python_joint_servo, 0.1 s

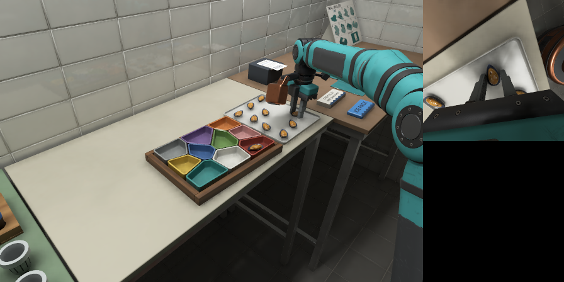R joints 31 16 85 0 79 -113, 713 -384 18, 0 0 -100, -99 14 0, 28. Camera 146 433 539, 66 -50 -57, -60 -80 0
arm.servo_j([0.534, 0.276, 1.475, 0.003, 1.387, -1.968])
arm.gripper.move(0.028)

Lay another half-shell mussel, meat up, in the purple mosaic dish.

arm.servo_j([0.531, 0.276, 1.477, -0.003, 1.382, -1.965])
arm.gripper.move(0.025)
